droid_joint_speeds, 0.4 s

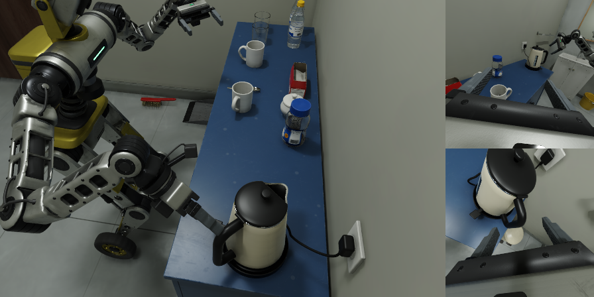R joints 46 66 -17 101 -121 85 -38, 527 -447 231, 65 -10 -75, 59 -57 58, 91. L joints -4 45 37 129 -70 66 -34, 382 260 287, 60 -79 -12, -80 -60 -6, 110. Torso joints 359. Camera 617 -751 811, -11 65 -75, 99 17 0

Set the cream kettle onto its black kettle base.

[-0.07, 0.28, 0.23, 0.42, 0.31, 0.21, 0.24, 0.00, 0.00, 0.00, 0.00, 0.00, 0.00, 0.00, 0.00, 0.00, 0.000]
